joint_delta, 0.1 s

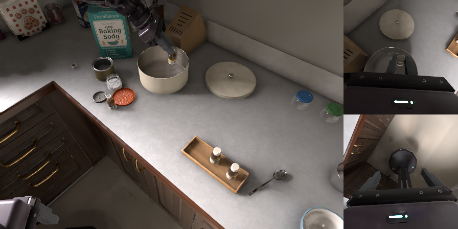R joints 157 13 -112 121 -46 52 -153, 307 14 272, 0 0 -100, 0 -100 0, 110. L joints -5 109 -19 76 -28 31 90, 528 633 161, 62 -11 -78, -16 -99 1, 20. Torso joints 775. Camera 498 -16 645, 3 60 -80, 100 -6 -1

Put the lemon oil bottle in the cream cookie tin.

R500499500499500500500500 L480483509497509488493481
